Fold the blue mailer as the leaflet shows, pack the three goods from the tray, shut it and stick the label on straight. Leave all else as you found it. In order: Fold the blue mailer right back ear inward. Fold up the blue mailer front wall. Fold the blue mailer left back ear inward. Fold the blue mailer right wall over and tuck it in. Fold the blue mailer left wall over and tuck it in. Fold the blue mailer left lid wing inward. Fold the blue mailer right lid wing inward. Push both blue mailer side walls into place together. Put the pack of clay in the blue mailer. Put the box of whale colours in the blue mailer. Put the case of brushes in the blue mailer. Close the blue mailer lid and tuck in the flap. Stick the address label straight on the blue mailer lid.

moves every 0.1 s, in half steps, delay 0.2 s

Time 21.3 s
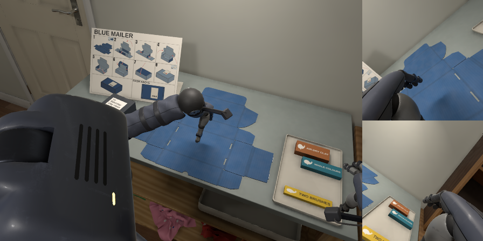C544 R611651349515583554531444577096t515488623i521606624m504606625r487607622l472604602e591597230 L524668414500600500460500408096t515512623i521394624m504394625r487393622l472396602e440652384

R480498578510508495500
R473508574501506498500
R467516569493502499500
R458522567489498501500
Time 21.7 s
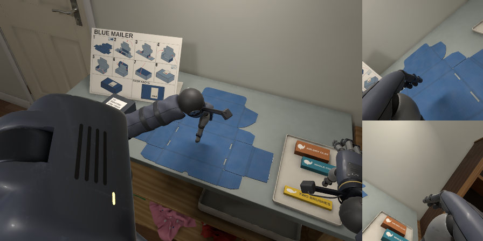C544 R607651366520578559534438571096t515488623i521606624m504606625r487607622l472604602e599619241 L524668414500600500460500408096t515512623i521394624m504394625r487393622l472396602e440652384

R448526563486494501500
R440528557483488501500e498574578
R433528550480484501500e492570573
R429528545480480501500e487564570
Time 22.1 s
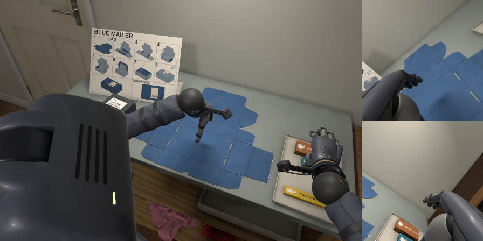C544 R596656380517584551531446578096t515488623i521606624m504606625r487607622l472604602e600636257 L524668414500600500460500408096t515512623i521394624m504394625r487393622l472396602e440652384

R429522539483478501500e485552563
R433520532483478501500e483544559
R438518526486478501500e483534554
R445514521489480501500e483530544
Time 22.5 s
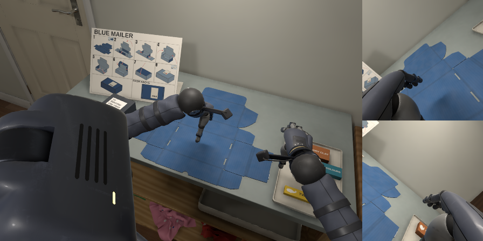C544 R581662388508591541519458589096t515488623i521606624m504606625r487607622l472604602e597648272 L524668414500600500460500408096t515512623i521394624m504394625r487393622l472396602e440652384

R454508516492484501500e484524537
R464504511493488502500e488518526
R476502506496490502500e491510516
R490502502
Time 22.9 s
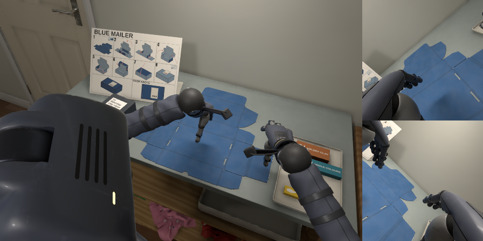C544 R570664391503594535508465593096t515488623i521606624m504606625r487607622l472604602e594654280 L524668414500600500460500408096t515512623i521394624m504394625r487393622l472396602e440652384

R497502500
hold
hold
hold
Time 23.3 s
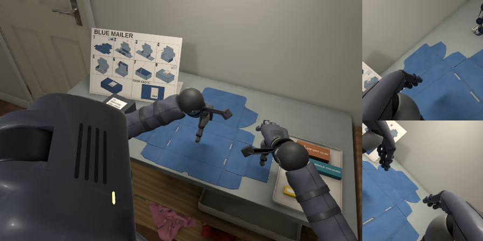C544 R569665391502594534506466594096t515488623i521606624m504606625r487607622l472604602e593654281 L524668414500600500460500408096t515512623i521394624m504394625r487393622l472396602e440652384

R506506527 L491506537510502501500
R514516551 L482510572519506503500
R516520564 L477514591521506503500
R516520564 L480516591521506503500
R517518563 L479514588521506503500
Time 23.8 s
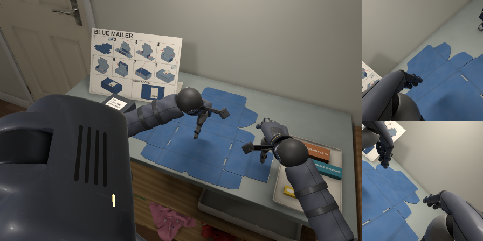C544 R571667398502594534506466594096t515488623i521606624m504606625r487607622l472604602e590656288 L522669424499600509458507410096t515512623i521394624m504394625r487393622l472396602e436651386

R519518561 L479512585521508503500
R517518563 L479514585523508501500
R514520563 L479516588523506501500
R516520561 L479516588521506503500
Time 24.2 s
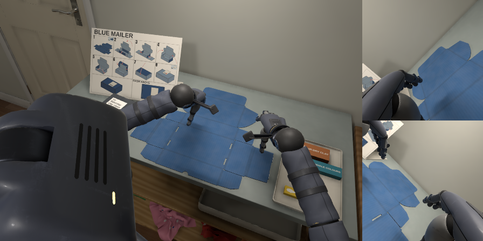C544 R575671412501594534506466594096t515488623i521606624m504606625r487607622l472604602e586656299 L517672444497597524453520414096t515512623i521394624m504394625r487393622l472396602e431650387

R519518561 L479514588523506504500e492490506
R517518563 L478514587524506503500e495490506
R516518561 L479514588523506501500e502488504
R516518561 L479516588523506501500
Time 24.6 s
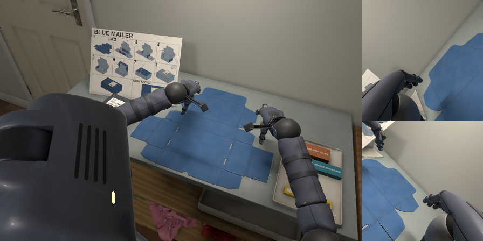C544 R578675426501594534505466594096t515488623i521606624m504606625r487607622l472604602e580655310 L513675464496592540448532421096t515512623i521394624m504394625r487393622l472396602e430648388

R515518558501502498500 L480514581521506503500
R510510535 L488508550514504502500
R504502511501500498500 L497502516506502500500
L501498498
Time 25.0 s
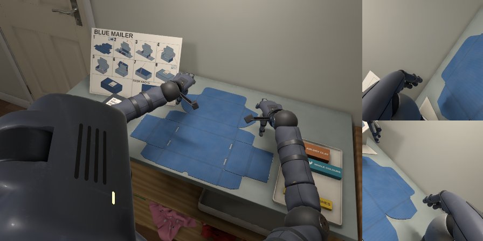C544 R581679439502594534506466594096t515488623i521606624m504606625r487607622l472604602e574651321 L508678482497585553444543429096t515512623i521394624m504394625r487393622l472396602e433646388

R500498497
hold
hold
hold
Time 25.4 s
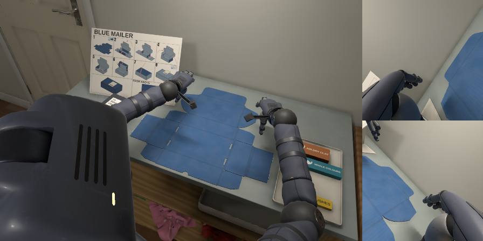C544 R581679439502594534505466594096t515488623i521606624m504606625r487607622l472604602e574651321 L508678483497584554444544430096t515512623i521394624m504394625r487393622l472396602e433646388

L501500498
hold
hold
hold
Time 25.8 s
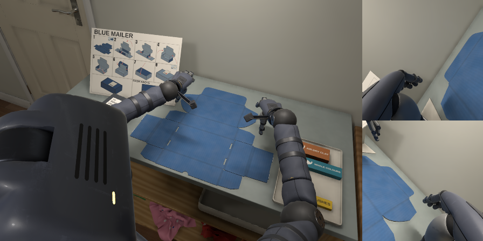C544 R581679439502594534505466594096t515488623i521606624m504606625r487607622l472604602e574651321 L508678483497584554444544430096t515512623i521394624m504394625r487393622l472396602e433646388

R503524500 L506524511
R504546501 L514546520
R506554502 L519554524
R506550502 L517548523
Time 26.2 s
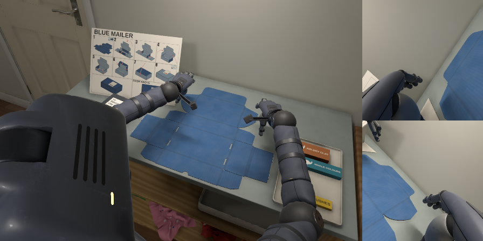C544 R582684439503594534505466594096t515488623i521606624m504606625r487607622l472604602e573653321 L510683485497584554444544429096t515512623i521394624m504394625r487393622l472396602e439646387

R503542500 L510538516
R501530498 L503528505
R500520500 L498522499
R499514502 L497516497
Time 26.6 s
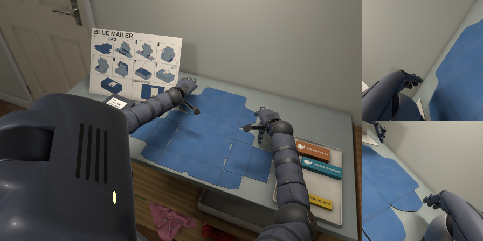C544 R583693439502594534505466594096t515488623i521606624m504606625r487607622l472604602e571655321 L512692488497584554444544430096t515512623i521394624m504394625r487393622l472396602e454642383

R499510502 L494514500
hold
L495514503t503502500
Lt503503499
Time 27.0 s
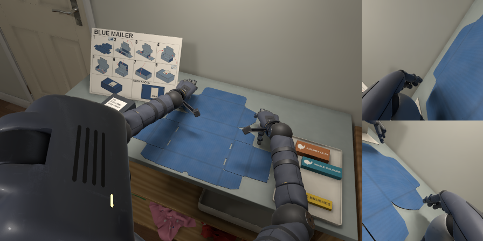C544 R583694439502594534505465594096t514488623i521606624m504606625r487607622l472604602e570655322 L512693487497584554444544430096t513510623i521394624m504394625r487393622l472396602e457641381

Rt501500500 Lt504503499
R497508497t502500500 L495512503
R491506492 L496510499t505504499
R483506486 L496510489
